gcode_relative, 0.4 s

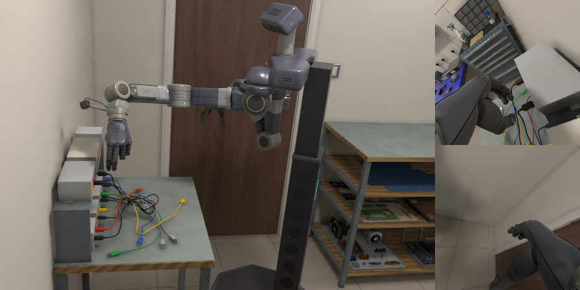R 390 -278 134, 0 0 -100, 100 0 0, 96, tips 15 -12 123, 21 106 124, 4 106 125, -13 107 122, -28 104 102. L 449 615 245, 5 2 -100, 55 -83 1, 24, tips 12 -29 124, 25 -67 125, 9 -68 126, -10 -42 60, -22 -40 54. Base. Camera -225 1760 834, 26 -90 -36, -95 -30 8

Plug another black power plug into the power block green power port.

T1 G91 G1 X-0.2 Y-0.3 Z0.0
T2 G91 G1 X-45.3 Y-24.4 Z2.0 A-0.2 B0.7 C-4.5 S23.4
T2 M100 (thumb) 1.2 0.1 0.7
T2 M100 (middle) -1.5 1.0 0.6
T2 M100 (ring) 0.1 -0.3 0.6
T2 M100 (little) -0.5 -0.5 1.1
M100 (base) -0.2 0.0 0.0
